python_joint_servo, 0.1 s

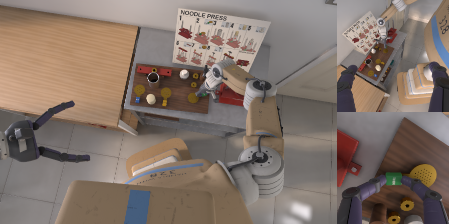R joints 46 39 -78 54 -54 -13 10, 362 -393 814, 0 5 -100, 7 100 5, 23, tips 0 -19 145, 0 21 146. L joints 100 53 -58 127 -61 34 -172, 289 97 1364, -3 -77 -64, -100 5 -1, 126, tips 0 75 146, 0 -74 147. Torso joints 687. Base. Camera 142 -100 1921, 18 -7 -98, -38 -92 0
right.servo_j([0.795, 0.686, -1.359, 0.940, -0.951, -0.225, 0.171])
right.gripper.move(0.023)
right.move_thumb(0.000, -0.019, 0.145)
right.move_index(0.000, 0.021, 0.146)
left.servo_j([1.740, 0.917, -1.018, 2.224, -1.063, 0.596, -2.996])
left.gripper.move(0.126)
left.move_thumb(0.000, 0.075, 0.146)
left.move_index(0.000, -0.074, 0.147)
torso.move(0.687)
base.move(0.000, 0.000, 0.000)

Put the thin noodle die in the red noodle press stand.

right.servo_j([0.763, 0.800, -1.280, 1.162, -1.019, -0.304, 0.378])
right.gripper.move(0.009)
right.move_thumb(0.000, 0.007, 0.132)
right.move_index(0.000, -0.017, 0.125)
left.servo_j([1.741, 0.917, -1.018, 2.227, -1.062, 0.596, -2.994])
